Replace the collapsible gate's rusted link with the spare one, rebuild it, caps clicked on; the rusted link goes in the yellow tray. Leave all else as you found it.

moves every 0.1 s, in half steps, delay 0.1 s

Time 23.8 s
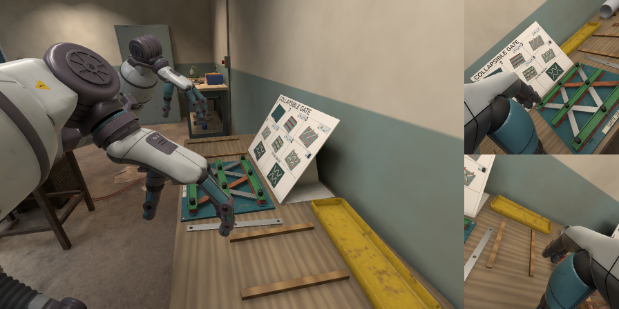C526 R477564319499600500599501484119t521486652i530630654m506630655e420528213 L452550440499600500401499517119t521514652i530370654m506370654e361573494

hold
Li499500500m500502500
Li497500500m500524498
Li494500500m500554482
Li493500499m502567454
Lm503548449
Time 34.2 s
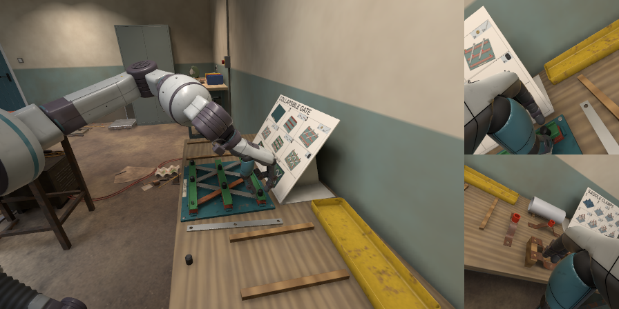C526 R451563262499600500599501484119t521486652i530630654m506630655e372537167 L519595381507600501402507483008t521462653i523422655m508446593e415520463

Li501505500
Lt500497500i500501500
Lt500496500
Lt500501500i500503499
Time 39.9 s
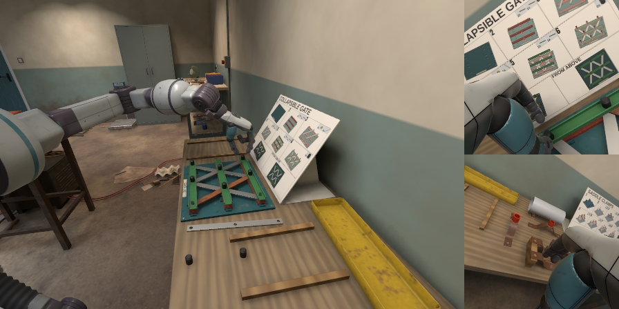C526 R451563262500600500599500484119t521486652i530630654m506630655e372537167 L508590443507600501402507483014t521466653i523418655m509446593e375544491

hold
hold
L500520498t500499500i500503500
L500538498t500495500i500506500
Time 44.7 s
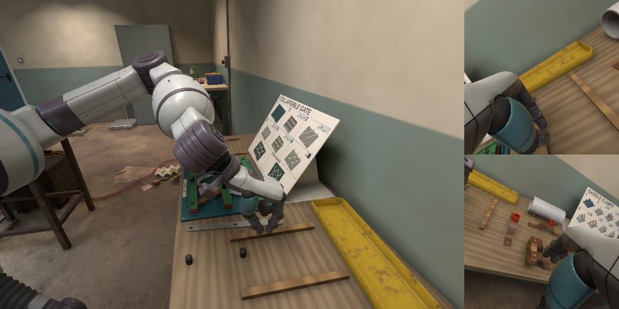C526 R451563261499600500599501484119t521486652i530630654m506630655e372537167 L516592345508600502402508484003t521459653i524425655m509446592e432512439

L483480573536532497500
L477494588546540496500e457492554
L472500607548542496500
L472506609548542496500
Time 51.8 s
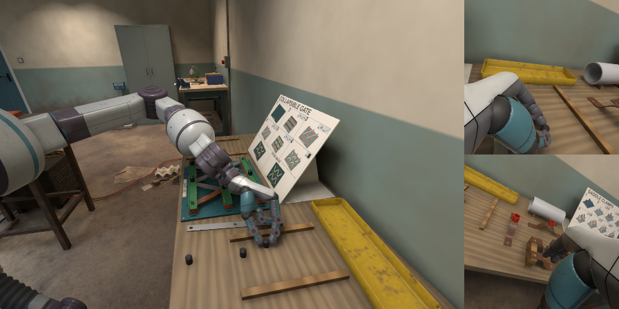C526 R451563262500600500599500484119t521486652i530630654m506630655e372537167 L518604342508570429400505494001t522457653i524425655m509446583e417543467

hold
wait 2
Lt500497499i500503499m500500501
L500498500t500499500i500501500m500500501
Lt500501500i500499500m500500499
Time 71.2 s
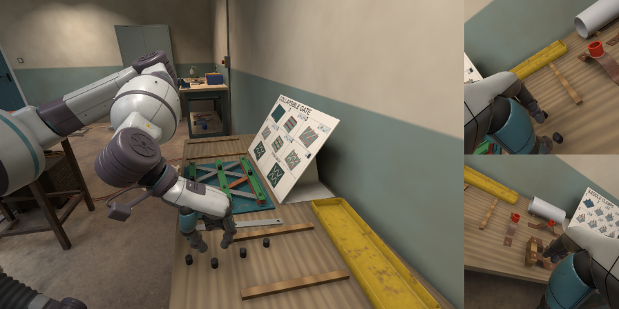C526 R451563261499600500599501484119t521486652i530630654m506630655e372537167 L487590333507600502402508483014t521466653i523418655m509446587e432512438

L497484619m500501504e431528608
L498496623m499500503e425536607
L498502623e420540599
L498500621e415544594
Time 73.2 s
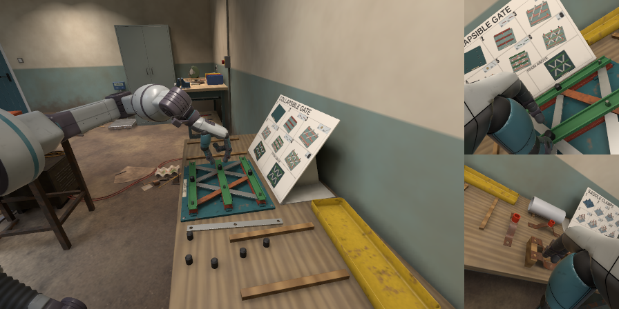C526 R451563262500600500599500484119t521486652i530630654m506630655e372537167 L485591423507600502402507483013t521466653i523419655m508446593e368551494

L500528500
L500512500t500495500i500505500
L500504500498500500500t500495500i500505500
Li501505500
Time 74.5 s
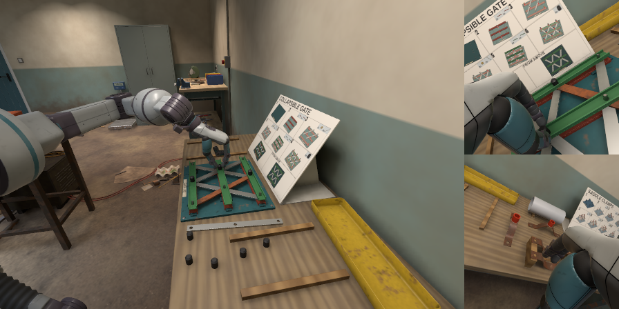C526 R451563262499600500599501484119t521486652i530630654m506630655e372537167 L485594423507600501402507483000t521457653i524427655m509446585e368552494

L500486500m500500496
L498490500
L500492500m500500496
L500494500
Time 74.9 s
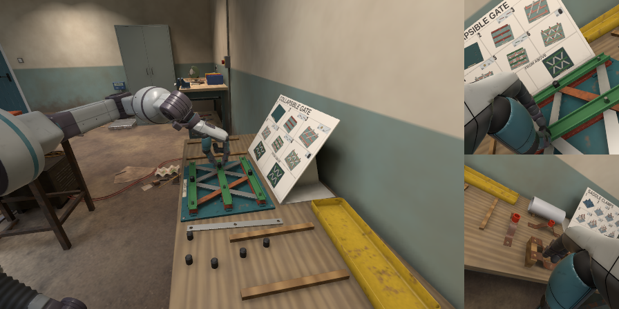C526 R451563262500600500599500484119t521486652i530630654m506630655e372537167 L485592423507600501402507483000t521457653i524427655m509446581e368551494

L500494500m500499498
L500494500
L500496500
L500498500
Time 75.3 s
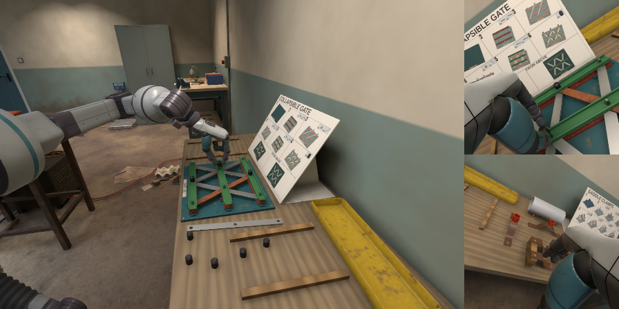C526 R451563262499600500599501484119t521486652i530630654m506630655e372537167 L485591423507600501402507483001t521457653i524427655m509445579e368551494

hold
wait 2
L500492484t502484495i502516494m500499499
L501486462t502486496i502515495
L503488429i502514495
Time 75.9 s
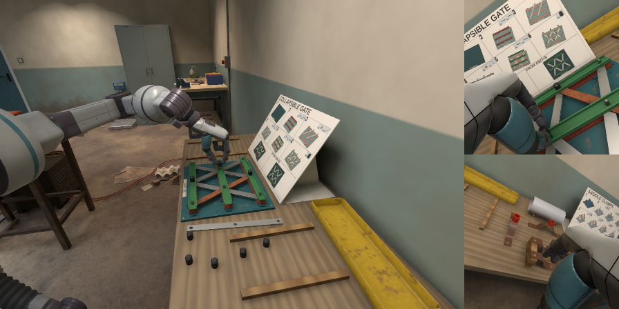C526 R451563262499600500599500484119t521486652i530630654m506630655e372537167 L485590421507600501402507483001t521457653i524427655m509444579e371548493

L505494400t502487496i502513496e573450472
L507498382e588436460
L505502372i502512496e598428447
L505498370t502488496e601432438
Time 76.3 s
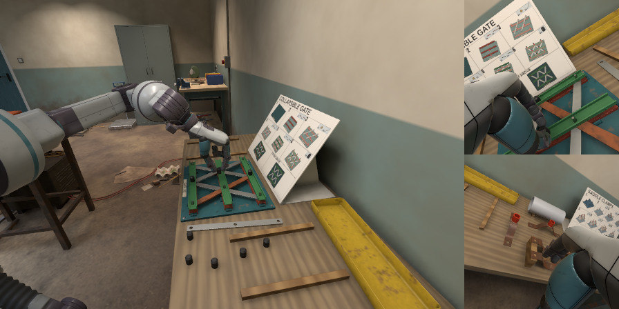C526 R451563262499600500599501484119t521486652i530630654m506630655e372537167 L486589399507600501402507483002t521457653i524427655m509444578e389535485

L505500370
L505500372
L505500372t502488497
L505500372e592450403
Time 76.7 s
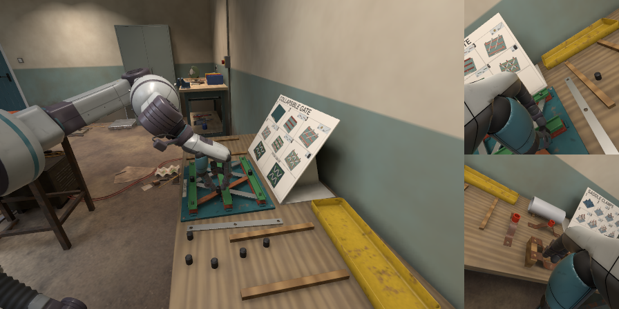C526 R451563262499600500599501484119t521486652i530630654m506630655e372537167 L487589370507600501402507483002t521458653i524427655m509444578e411520467

L505502372e589462398
L504514376e583472396
L503530387e574482402
L504548423e555504428
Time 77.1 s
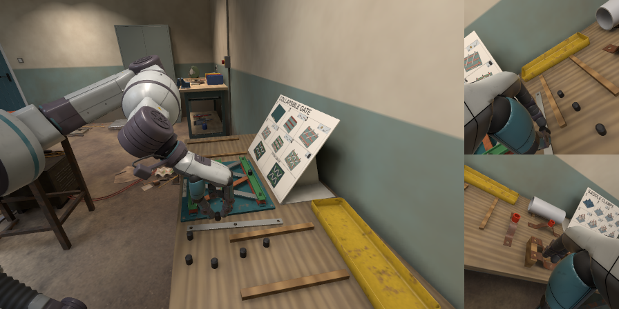C526 R451563262499600500599501484119t521486652i530630654m506630655e372537167 L488591343507600502402507483002t521458653i524427655m509444578e429514444

L503560459
L500550488
L500530500
L500514502
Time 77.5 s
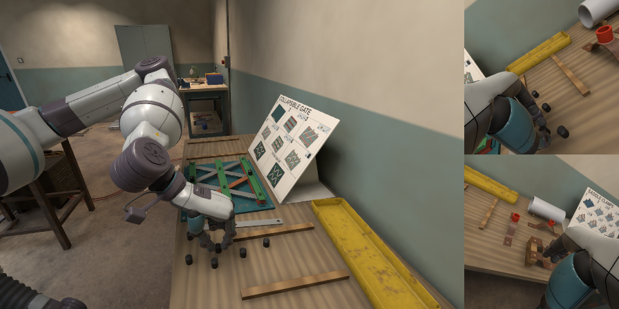C526 R451563262499600500599501484119t521486652i530630654m506630655e372537167 L489601335507600502402507483002t521458653i524427655m509444578e434517438

hold
hold
hold
L500502500t501491497i501508497
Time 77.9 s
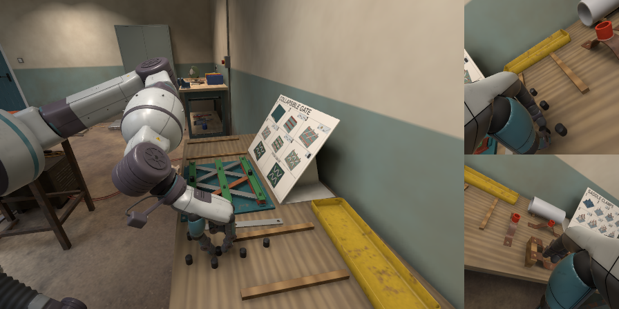C526 R451563262499600500599500484119t521486652i530630654m506630655e372537167 L489603335507600501402507483002t521458653i524427655m509444578e435517438

Lt500497499i500503499
Lt500501500i500499500
L500502500
Lt500501500
L500498500t500501500i500499500
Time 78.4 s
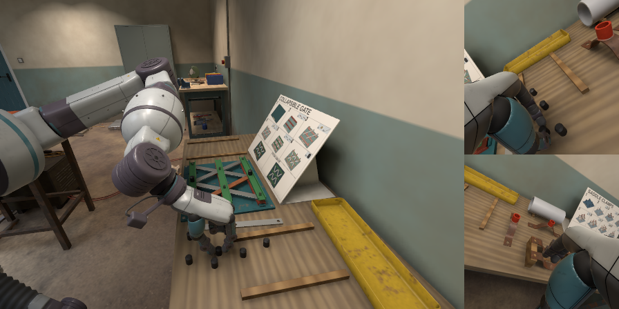C526 R451563262499600500599501484119t521486652i530630654m506630655e372537167 L489603335507600501402507483005t521460653i524425655m509444578e435517438

L500484500t500503500i499497500
L501464504t501507500i499493500m500502503
L505444522m500501505
L514434545t500504500m500501510e464486545
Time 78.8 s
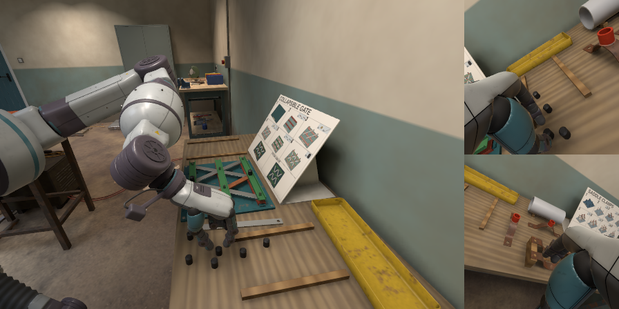C526 R451563262499600500599501484119t521486652i530630654m506630655e372537167 L489596336507600501402507483012t522465653i523419655m509446581e432514440

L526448579t500501500e449504573
L537472612m500500504e437522591
L541492628m500500503e432534594
L541498630m500501504e431540588
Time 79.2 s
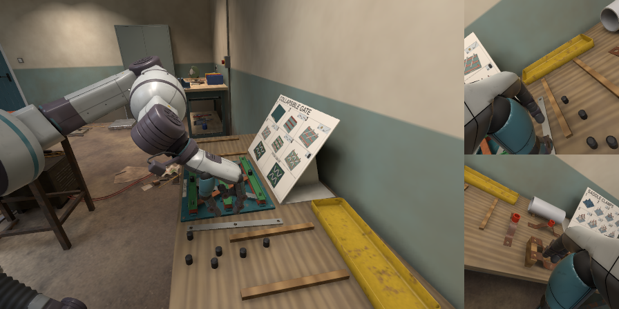C526 R451563262500600500599500484119t521486652i530630654m506630655e372537167 L496588358507600501402507483014t521466653i523418655m509446588e419518458

L541500628m500500503e433542577
L541498626m500500503e434540569
L541500628m500499502e435536561
L539502628e440538552
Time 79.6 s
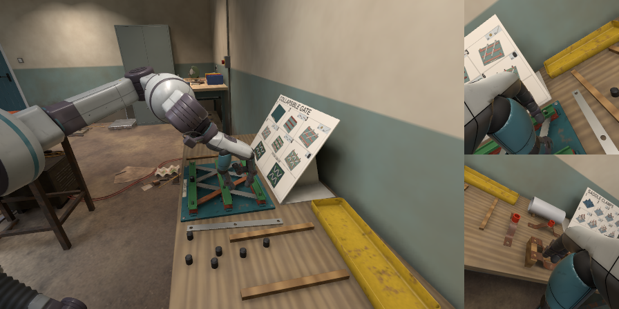C526 R451563262500600500599500484119t521486652i530630654m506630655e372537167 L505588386507600501402507483014t521466653i523418655m509446592e405526473

L538502620e447534543
L534502608e456530534
L526504579e471524522
L517508550
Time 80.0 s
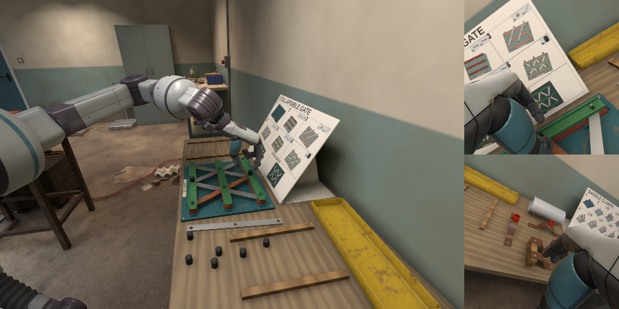C526 R451563262500600500599500484119t521486652i530630654m506630655e372537167 L512589409506600501402506483014t521466653i523418655m509446593e395533481

L507506523
hold
hold
hold
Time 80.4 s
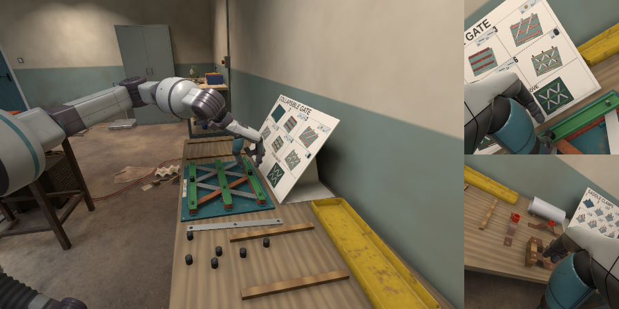C526 R451563262500600500599500484119t521486652i530630654m506630655e372537167 L513590412507600501402507483014t521466653i523418655m509446593e394534482

L502520498t500498500i500503500
L502536498t500495500i501506500
L502530500t500495500
L500512500t500495500i501506500
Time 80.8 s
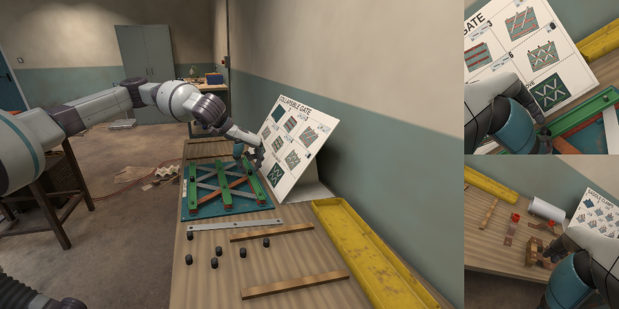C526 R451563262499600500599501484119t521486652i530630654m506630655e372537167 L513595412507600501402507483008t522462653i524423655m509446593e395535482

Lt500496500i501506500
Lt500496500i501506500
Lt500495500i500501500
Lt500497499i501506498
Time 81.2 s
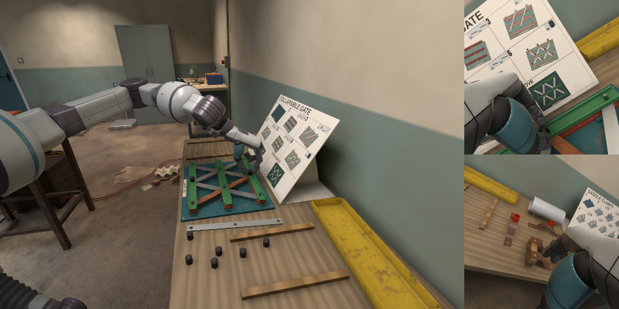C526 R451563262499600500599500484119t521486652i530630654m506630655e372537167 L513595412507600501402507483003t522459654i524425656m509446593e395535482

Lt501491497i502512496m500500497
Lt501485495i503519494m500501496
Lt501483494i503520493
Lm500500496
L500496500m500500496
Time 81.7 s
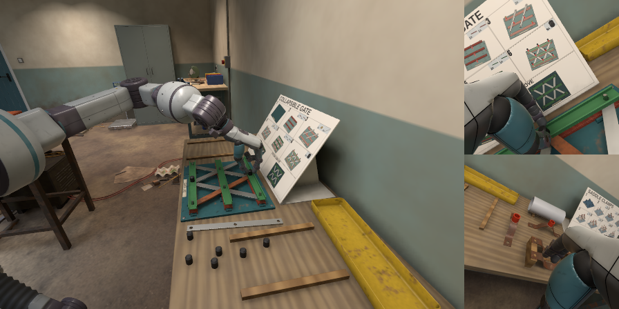C526 R451563262499600500599501484119t521486652i530630654m506630655e372537167 L513595412507600501402507483000t522457653i525427655m509446589e395535482

L500492500m500500496
L500488500t502484495m500500496
L500486500
L498490500m500500496
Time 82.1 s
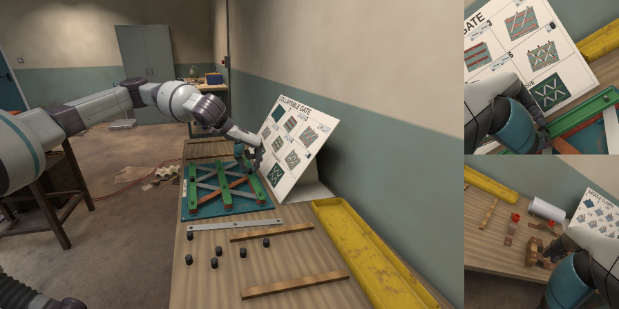C526 R451563262499600500599500484119t521486652i530630654m506630655e372537167 L513593412507600501402507483000t521458653i525428655m509446584e394535482

L500494500
L500494500m500499497
L500494500
L500494500
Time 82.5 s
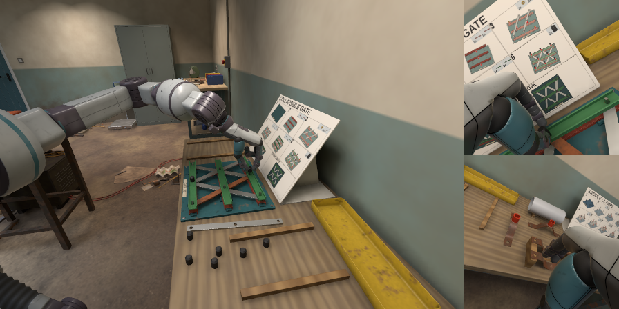C526 R451563262499600500599501484119t521486652i530630654m506630655e372537167 L513592412507600501402507483001t521458653i525428655m509445580e394534482

L500494500t504483495m500499498
hold
hold
hold
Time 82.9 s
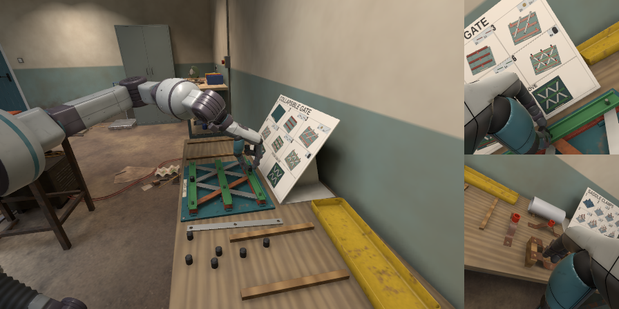C526 R451563262499600500599501484119t521486652i530630654m506630655e372537167 L513591412507600501402507483001t521458653i525428655m509444578e394534482

L504492483t503485495i502516494
L509486462t503486496i502515495
L519488429t503487496i502514495
L527494400e570464447
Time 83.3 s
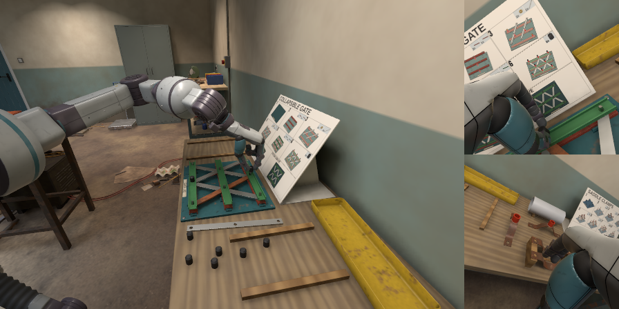C526 R451563262500600500599500484119t521486652i530630654m506630655e372537167 L515589404507600501402507483002t521458653i524428655m509444578e400530477

L531500383t503488497i502513496e582466433
L532502377e585466422
L532500373e582462415
L532500373i502512496e579466409
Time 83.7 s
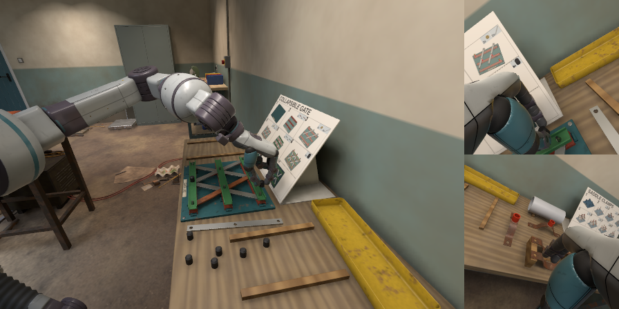C526 R451563262499600500599501484119t521486652i530630654m506630655e372537167 L522589378507600501402507483002t522458653i524428655m509444578e418522461

L532500375e576478405
L532504375
L531516379500502500500
L528530389
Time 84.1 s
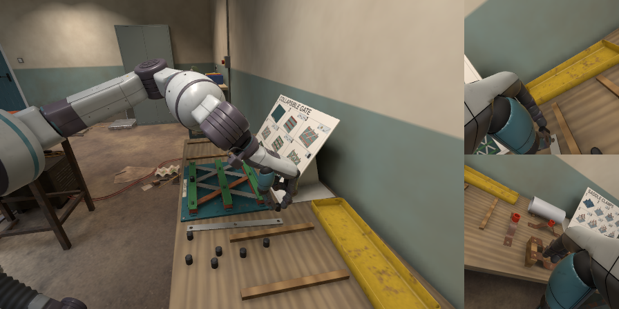C526 R451563262499600500599501484119t521486652i530630654m506630655e372537167 L529590350506600502402506483002t522458653i524428655m509444578e434517439

L520550423500500498500e546518432
L511562460e530530464
L505552489
L502532500
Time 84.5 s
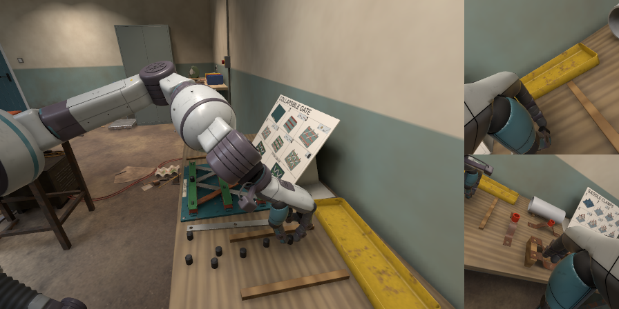C526 R451563262499600500599501484119t521486652i530630654m506630655e372537167 L533602339507600502402507483002t522458653i524428655m509444578e441521428

L498514502
hold
hold
hold
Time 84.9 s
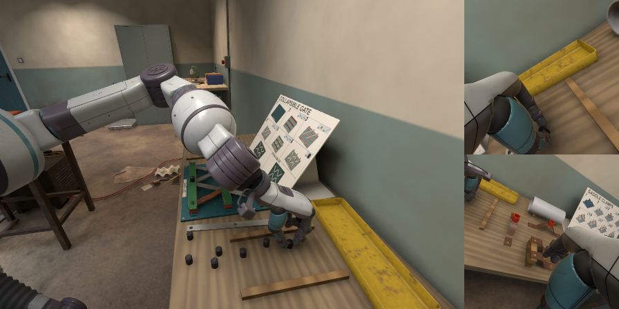C526 R451563262500600500599500484119t521486652i530630654m506630655e372537167 L532603339507600502402507483002t522458653i524428655m509444578e441522429

Lt502491497i501509497
Lt501497499i501503499
Lt500501500i500499500
hold
L500500502t500501500
L500498502t500501500i500499500
L500482500t500503500i499497500
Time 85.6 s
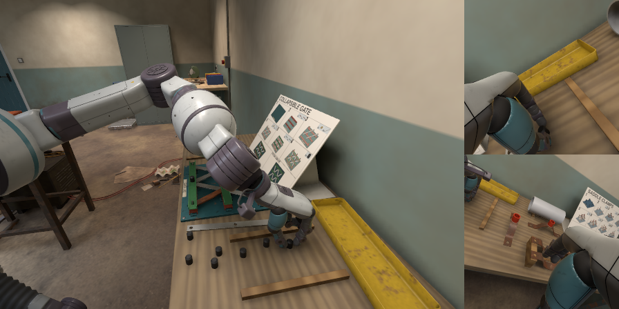C526 R451563262499600500599501484119t521486652i530630654m506630655e372537167 L532603339507600501402507483005t521461653i524426655m509444578e441522429

L498464502t501507500i499492499m500502503
L484444514t500506500i499492499m500501505
L466436531t500503500i499495500m500501510
L437450557m500500510e453484571
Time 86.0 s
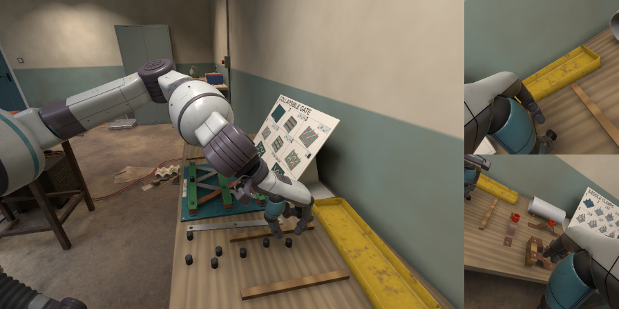C526 R451563262499600500599501484119t521486652i530630654m506630655e372537167 L529592342507600501402508483014t522467653i523418655m509446584e437517433

L414474580e438498595
L403492591m500501504e427510606
L401498592m499500503
L401502590
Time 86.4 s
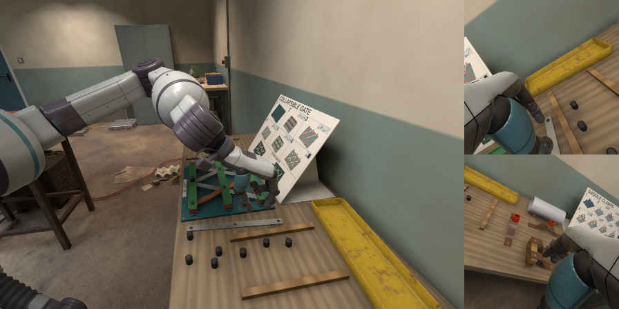C526 R451563262500600500599500484119t521486652i530630654m506630655e372537167 L509589361508600501402508483014t521466653i523418655m509447592e422518455

L401500590
L401500590e405540593
L401502592e399554590
L401502592e390564587
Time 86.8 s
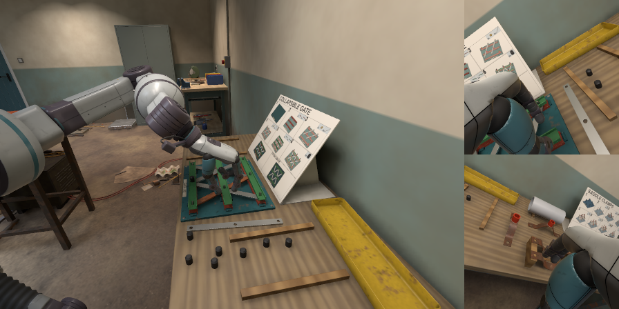C526 R451563262500600500599501484119t521486652i530630654m506630655e372537167 L487589380508600501402508483014t521466653i523418655m508446593e401527476

L401502590e385574578
L406502585
L415504578
L437504559
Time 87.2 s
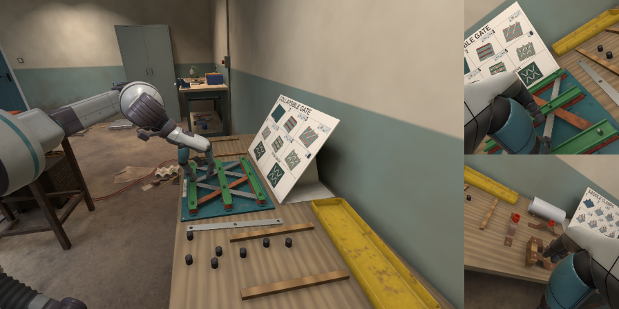C526 R451563262500600500599500484119t521486652i530630654m506630655e372537167 L467589398508600501402508483014t521466653i523418655m508446593e375544491

L461506537
L482506516
hold
hold
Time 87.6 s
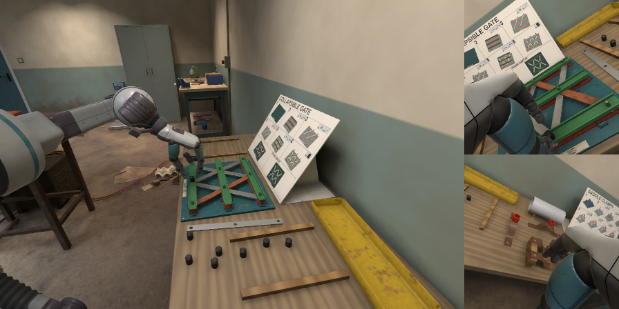C526 R451563262499600500599501484119t521486652i530630654m506630655e372537167 L462590403507600501402507483014t521466653i523418655m508446593e368551494

hold
hold
hold
L498518502502500500500t500496500i501505500
L498532502t500495500i501506500
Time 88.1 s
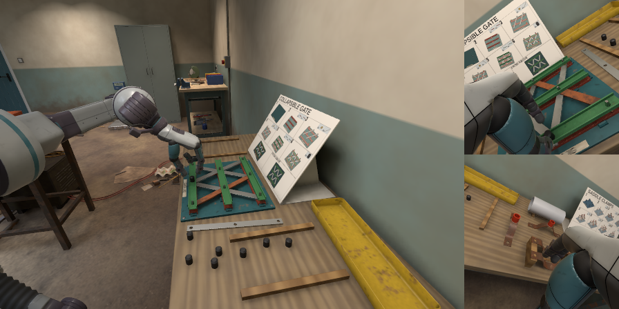C526 R451563262499600500599500484119t521486652i530630654m506630655e372537167 L462590403507600501402507483014t521466653i523418655m508446593e368551494

L500526502t500495500i501506500
L500512500t500496500i501506500
Lt500496500i501506500
Lt500496500i501506500
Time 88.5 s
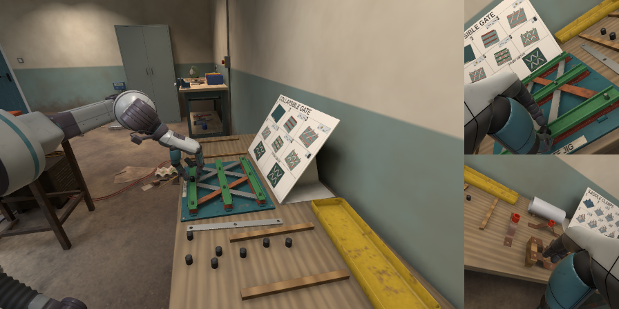C526 R451563262499600500599501484119t521486652i530630654m506630655e372537167 L462595403507600502402507483004t522460653i524425655m508446593e367552494

Lt500495500i500501499
Lt500495498i501508497m500500499
Lt501489496i502515495m501500496
Lt502484494i503521493
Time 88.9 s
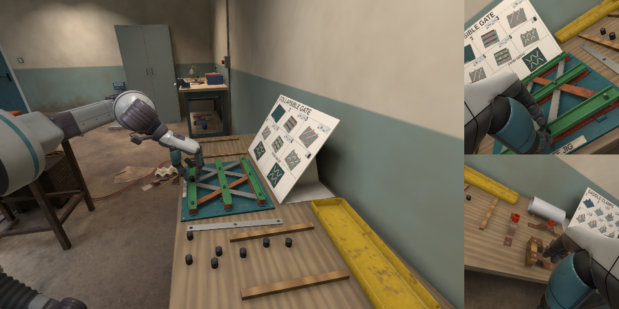C526 R451563262499600500599501484119t521486652i530630654m506630655e372537167 L462595403507600502402507483002t522458653i524426655m508446592e367552494

Lm500500496
Lm500500496
L498496500m500500496
L498492500m500500496
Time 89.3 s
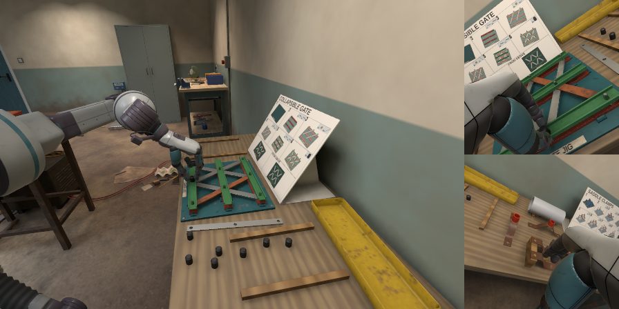C526 R451563262499600500599501484119t521486652i530630654m506630655e372537167 L462595403507600502402507483001t522458653i524427655m509446586e367552494

L498488500
L498486500m500500496
L500490500
L500492500m500500496
